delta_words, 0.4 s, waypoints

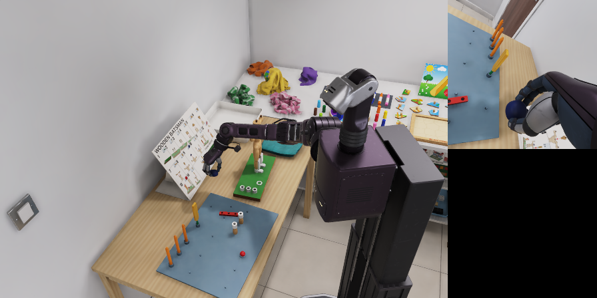R -132 1149 1244, 0 100 0, -86 0 -50, 26, tips 12 19 104, 20 58 105, 5 58 105, -8 35 47, -18 35 43. Base. Camera 1335, -5 63 77, 100 8 0

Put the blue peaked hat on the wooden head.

R right 2 up 87 away 2 close 15t501510498i499493498m500496499r500499501l500500500 B500500500
